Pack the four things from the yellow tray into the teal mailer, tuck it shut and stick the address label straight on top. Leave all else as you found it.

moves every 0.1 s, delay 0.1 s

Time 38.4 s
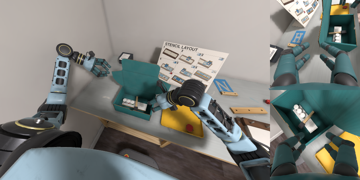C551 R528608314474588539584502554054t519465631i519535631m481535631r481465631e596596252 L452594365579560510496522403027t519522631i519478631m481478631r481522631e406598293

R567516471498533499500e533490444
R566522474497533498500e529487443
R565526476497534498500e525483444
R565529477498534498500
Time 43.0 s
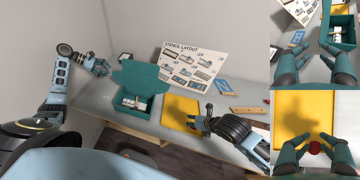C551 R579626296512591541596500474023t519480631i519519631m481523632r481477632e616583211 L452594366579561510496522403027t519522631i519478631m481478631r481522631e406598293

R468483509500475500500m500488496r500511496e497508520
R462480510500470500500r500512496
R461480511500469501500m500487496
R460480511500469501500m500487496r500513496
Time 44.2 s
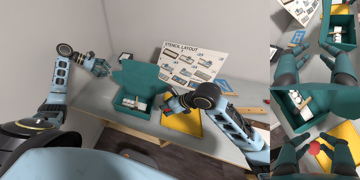C551 R536611312471591530572500569023t519480631i519520631m481523632r481477632e601594248 L452594366579561510496522403027t519522631i519478631m481478631r481522631e406598293

R445501531501474501500r500518494
R446503531501474501500m500481494
R453515526501478501500m500481493r500519493
R466533518501485501500m500480493
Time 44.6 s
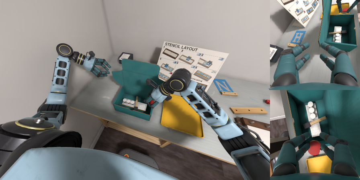C551 R515611323463591518544501590023t519480631i519520631m481523632r481478632e587592265 L452594365579561510496522403027t519522631i519478631m481478631r481522631e406598293

R480546510501492501500r500520493
R491548504m500479493
R497542501r500521493
R500532500m500478492r500521492e500508493
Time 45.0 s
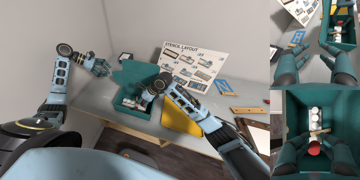C551 R505625328460591512530501595023t519480631i519520631m481523632r481478632e579594268 L452594365579561510496522403027t519522631i519478631m481478631r481522631e406598293

R501521499
R501511499m500477492r500522492
hold
Rm500476491r500523492
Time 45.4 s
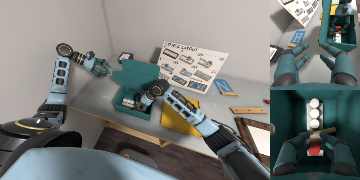C551 R505634328460591512531501595023t519480631i519520631m481523632r481478631e578596266 L452594365579561510496522403027t519522631i519478631m481478631r481522631e406598293

Rr500523491
Rm500475491r500524491
hold
Rm500474490r500525491
Rr500525490
Rm500473490r500526490
R501500499
Rm500473489
Rm500472489r500527489
Rr500528489
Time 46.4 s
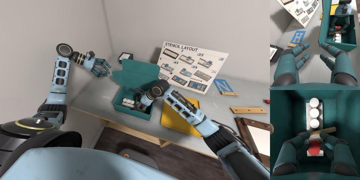C551 R505634328460591513531500595023t519480631i519520631m481522632r481478632e579596266 L452594365579561510496522403027t519522631i519478631m481478631r481522631e406598293

Rt500494500i500506500m500478490r500522490
Rt500486500i500515500m500487493r500513493
Rm500489494r500511494
Rt500491500m500491495r500509495
Ri500504500m500493496r500507496
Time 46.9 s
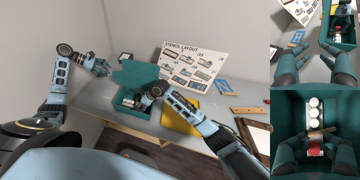C551 R505634328460591513531500595047t519468631i519532631m481523630r481477630e578596266 L452594365579561510496522403027t519522631i519478631m481478631r481522631e406598293

Rm500495497r500505497
Rm500497498r500503498
Rm500499500r500501500
Rm500501501r500500501
Rm500503501r500498501
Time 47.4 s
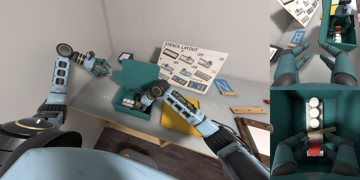C551 R505634328460591513531501595051t519466631i519534631m481524629r481476629e578597266 L452594365579561510496522403027t519522631i519478631m481478631r481522631e406598293

Rm500504501r500497501
Rm500506501r500495501
Rm500507502r500492502
Rm500506501
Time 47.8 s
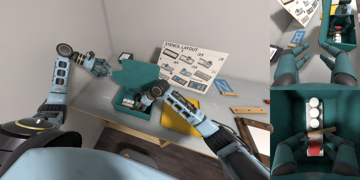C551 R505634328460591513531500595051t519466631i519534631m481528630r481472630e578596266 L452594365579561510496522403027t519522631i519478631m481478631r481522631e406598293

R501496499m500505501r500495501
R501483498
R501466498
R501450498
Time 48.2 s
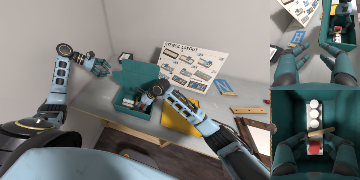C551 R505629328460591513531500595051t519466631i519534631m481534631r481467631e579595267 L452594365579561510496522403027t519522631i519478631m481478631r481522631e406598293

R505440497501500501500
R519444490504501503500
R537454482507503505500
R552468476509505508500
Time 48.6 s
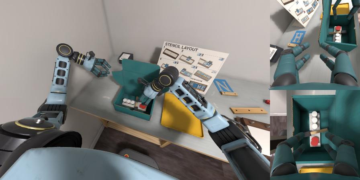C551 R509611326458589516532498595051t519466631i519534631m481534631r481466631e582591268 L452594365579560510496522403027t519522631i519478631m481478631r481522631e407598292

R560478473511506509500
R564482473512506510500
R564481476513506510500
R564478481513507511500
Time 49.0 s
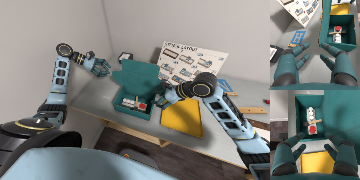C551 R530602318450580532540489591051t519466631i519534631m481534631r481466631e599593252 L452594365579560510496522403027t519522631i519478631m481478631r481522631e406598293

R560477489514507511500
R547482512513507510500
R530489535511506509500
R513496548508504507500
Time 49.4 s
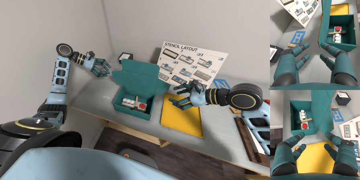C551 R550594321443565550551480584051t519466631i519534631m481534631r481466631e610591231 L452594366579561510496522403027t519522631i519478631m481478631r481522631e406598294

R502500547
R498501530
R498501513502501500500
hold
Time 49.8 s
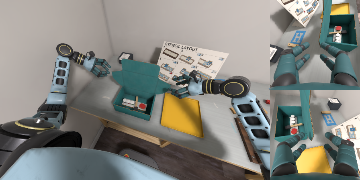C551 R551594333441561553553479582051t519466631i519534631m481534631r481466631e607593237 L452594365579561510496522403027t519522631i519478631m481478631r481522631e406598292

hold
hold
hold
R501499500 L501500500
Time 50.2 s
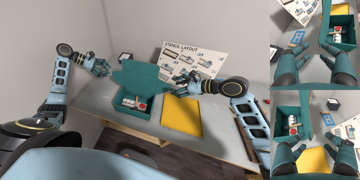C551 R550594333442560555553478582051t519466631i519534631m481534631r481466631e607593238 L452594366579561510496522403027t519522631i519478631m481478631r481522631e406598293

R502499500 L502499500 B498501500
R504499501 L503499501 B496502500
R504499502 L504499502 B495503500
R505499503 L505499504 B494503501
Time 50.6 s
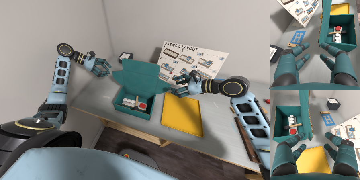C551 R552594334442560555553478582051t519466631i519534631m481534631r481466631e607593238 L453594366579561510496522403027t519522631i519478631m481478631r481522631e406597294

R507500506 L508499506 B493504501
R509500506 L509499507 B492504500
R510499507 L510499507 B490505500
R510499507 L510499508 B489505501
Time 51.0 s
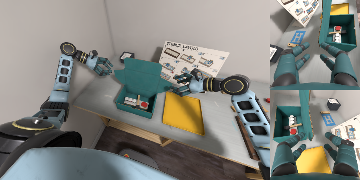C551 R554594336442560554553478582051t519466631i519534631m481534631r481466631e607593240 L455594369579561510495522402027t519522631i519478631m481478631r481522631e408597296

R511499508500501500500 L511499508 B489506501
R512499510 L512499510 B488506501
R513500511 L514499511 B487507500
R514500511 L514499511 B487507500
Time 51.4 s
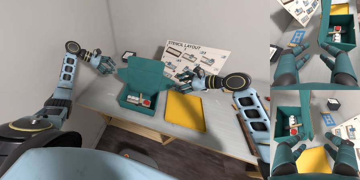C551 R559594340442561554554478582051t519466631i519534631m481534631r481466631e606592242 L460594373579561510495522402027t519522631i519478631m481478631r481522631e411595299

R514499510 L514499511 B486507501
R514499511 L514499512 B485507501
R515499511 L515499512 B485508501
R515499512 L515499512 B486508501
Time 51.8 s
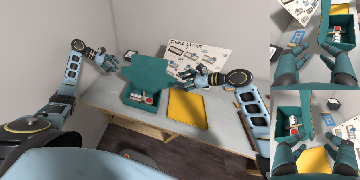C551 R563594344442560555554478582051t519466631i519534631m481534631r481466631e606591245 L465594377579561510495522402027t519522631i519478631m481478631r481522631e414594303

R515500512 L514500512500500500500 B486507501
R514500512 L515499512 B486507501
R515500511 L515499511 B486507501
R514499510 L514498511501500500500 B487507500
